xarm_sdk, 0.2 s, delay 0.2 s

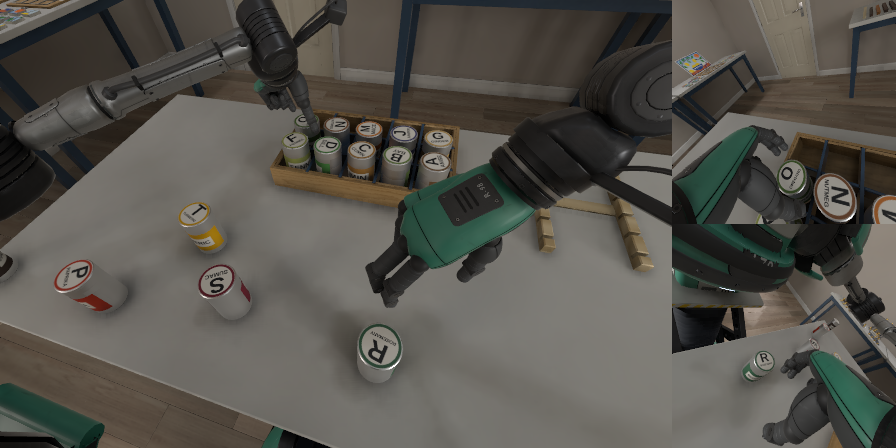R 315 -15 945, 2 2 -100, -50 87 1, 74, tips 15 3 124, 24 92 125, 7 91 125, -10 40 66, -21 40 59. L 628 252 922, 20 -19 -96, -71 -70 -1, 73, tips 15 -1 125, 24 -89 125, 6 -89 126, -10 -40 60, -22 -40 54. Base. Head 17 43. Camera 152 24 1244, 57 21 -79, 29 -96 -5
right.set_servo_cartesian([315.5, -14.8, 945.4, 179.6, 1.4, -150.1])
right.set_gripper_position(653)
right.move_thumb(15.0, 2.5, 124.5)
right.move_index(23.8, 91.5, 125.0)
right.move_middle(6.6, 91.1, 125.2)
right.move_ring(-10.0, 40.1, 65.9)
right.move_little(-21.1, 39.6, 59.5)
left.set_servo_cartesian([627.5, 252.0, 921.9, -179.5, -15.7, -45.5])
left.set_gripper_position(644)
left.move_thumb(15.1, -0.8, 124.6)
left.move_index(24.0, -88.5, 125.4)
left.move_middle(6.4, -88.5, 125.5)
left.move_ring(-9.8, -40.5, 60.3)
left.move_little(-21.7, -39.8, 54.2)
base.move(0.0, 0.0, 0.0)
head.move(17.1, 43.0)

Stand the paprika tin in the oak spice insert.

right.set_servo_cartesian([255.8, 20.4, 933.5, 179.3, 1.7, -136.0])
right.set_gripper_position(654)
right.move_thumb(15.1, 2.5, 123.7)
right.move_index(23.7, 92.0, 125.8)
right.move_middle(6.7, 91.2, 125.2)
right.move_little(-20.8, 39.6, 59.5)
left.set_servo_cartesian([586.5, 271.3, 934.2, -179.5, -13.9, -54.9])
left.set_gripper_position(655)
left.move_thumb(15.0, -1.3, 124.1)
left.move_index(23.9, -91.0, 125.3)
left.move_middle(6.4, -91.0, 125.4)
left.move_ring(-9.8, -40.3, 65.3)
left.move_little(-21.4, -39.8, 57.4)
head.move(16.9, 42.9)
